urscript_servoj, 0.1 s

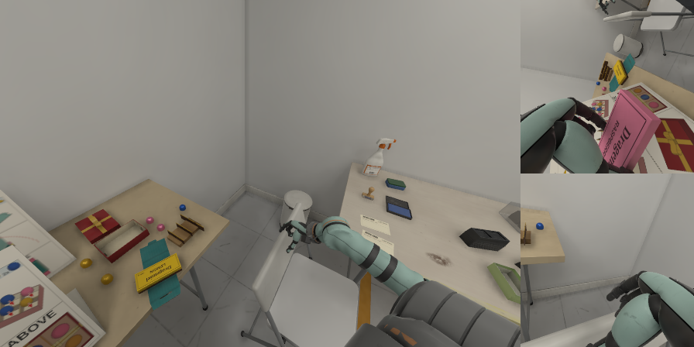R joints -18 47 9 125 62 -59 62, 367 -352 67, 18 47 -86, 94 -35 1, 47, tips 12 -2 105, 13 80 106, 5 36 62. L joints -25 63 47 130 120 -86 -30, 318 423 243, 39 21 -90, -48 88 0, 36, tips 12 -5 104, 13 -71 105, 5 -38 52. Torso joints 272. Base. Camera 115 -51 617, 67 -47 -57, -54 -84 5
servoj([-0.3195, 0.8241, 0.1491, 2.1827, 1.0883, -1.0240, 1.0773]) # right
rq_move(106) # right
set_thumb([0.012, -0.002, 0.105]) # right
set_index([0.013, 0.080, 0.106]) # right
set_middle([0.005, 0.036, 0.062]) # right
servoj([-0.4403, 1.0981, 0.8256, 2.2664, 2.0906, -1.5014, -0.5266]) # left
rq_move(140) # left
set_thumb([0.012, -0.005, 0.104]) # left
set_index([0.013, -0.071, 0.105]) # left
set_middle([0.005, -0.038, 0.052]) # left
set_torso([0.272])
set_base([0.000, 0.000, 0.0000])

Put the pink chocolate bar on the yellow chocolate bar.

servoj([-0.3153, 0.8232, 0.1462, 2.1841, 1.0844, -1.0301, 1.0833]) # right
rq_move(105) # right
set_index([0.013, 0.081, 0.105]) # right
set_middle([0.005, 0.037, 0.062]) # right
servoj([-0.4385, 1.0977, 0.8235, 2.2612, 2.0919, -1.5016, -0.5310]) # left
rq_move(189) # left
set_thumb([0.013, -0.020, 0.103]) # left
set_index([0.013, -0.056, 0.103]) # left
set_base([-0.007, -0.005, -0.0280])
